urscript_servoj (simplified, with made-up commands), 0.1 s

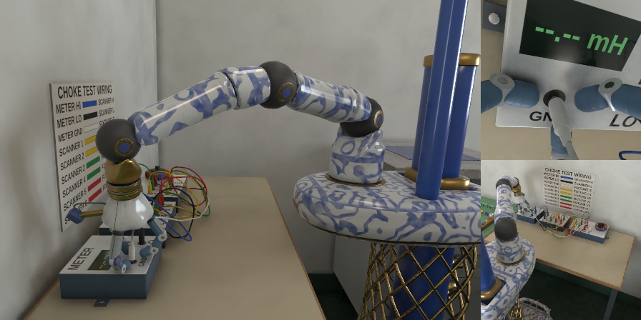R joints -39 71 -18 45 7 72 134, 597 286 861, -1 -22 -98, -25 -94 21, 30, tips 0 -27 133, 18 11 133, -17 10 133. Torso joints 566. Base. Camera 418 959 1210, -4 -98 -21, -100 4 3
servoj([-0.6781, 1.2323, -0.3096, 0.7885, 0.1158, 1.2654, 2.3347])
rq_move(202)
set_thumb([0.000, -0.027, 0.133])
set_index([0.018, 0.011, 0.133])
set_middle([-0.017, 0.010, 0.133])
set_torso([0.566])
set_base([0.000, 0.000, 0.0000])

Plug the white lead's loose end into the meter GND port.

servoj([-0.6508, 1.1492, -0.2717, 0.9117, 0.1576, 1.1688, 2.2886])
rq_move(199)
set_thumb([0.000, -0.030, 0.136])
set_middle([-0.017, 0.011, 0.132])
set_base([0.000, 0.000, -0.0001])
